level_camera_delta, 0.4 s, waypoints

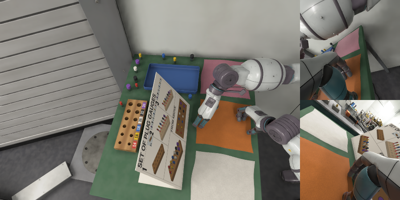R 135 921 445, -16 98 7, -59 -4 -81, 48, tips 21 24 153, 30 92 155, 6 92 154. L 328 920 401, -18 98 0, 22 4 -98, 48, tips 22 -24 153, 30 -92 155, 6 -92 154. Base. Camera 945, -12 84 53, 99 14 0

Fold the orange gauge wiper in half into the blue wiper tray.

R499504501500500500499t500500500i500500500 L499506499t500500500i500500499m500500500 B500500500
